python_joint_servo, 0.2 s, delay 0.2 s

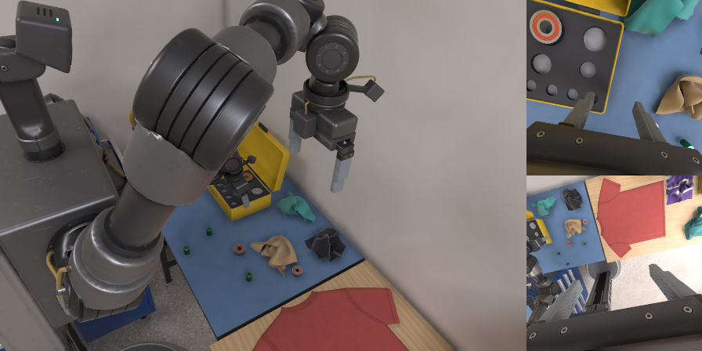R joints 161 22 -138 95 -80 61 140, 446 -281 656, 0 0 -100, 0 -100 0, 110. L joints 20 -2 -6 95 -7 -103 13, 561 202 115, 21 0 -98, 0 -100 -1, 63. Torso joints 846. Base. Camera 88 -672 1072, 41 64 -65, 85 -52 3
right.servo_j([2.809, 0.377, -2.400, 1.657, -1.401, 1.066, 2.439])
right.gripper.move(0.110)
left.servo_j([0.345, -0.037, -0.104, 1.662, -0.124, -1.797, 0.224])
left.gripper.move(0.063)
torso.move(0.846)
base.move(0.000, 0.000, 0.000)

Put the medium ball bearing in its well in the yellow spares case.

right.servo_j([2.809, 0.378, -2.400, 1.658, -1.401, 1.065, 2.440])
left.servo_j([0.269, -0.047, -0.321, 1.771, -0.102, -1.843, 0.416])
base.move(0.000, 0.000, -0.001)
